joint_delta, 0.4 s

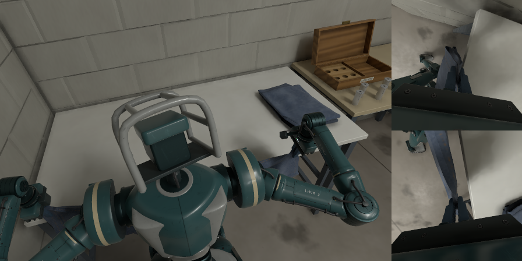R joints 98 129 -80 126 -83 95 -92, 199 -510 898, 18 2 -98, 98 0 18, 7. L joints 98 128 -76 136 99 -98 98, 195 463 911, 17 0 -99, 99 0 17, 7. Torso joints 266. Base. Camera -371 0 1673, 73 -13 -67, -24 -97 -7

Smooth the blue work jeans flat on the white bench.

R500500502499499501500499 L500500502499500498499498 B500500500
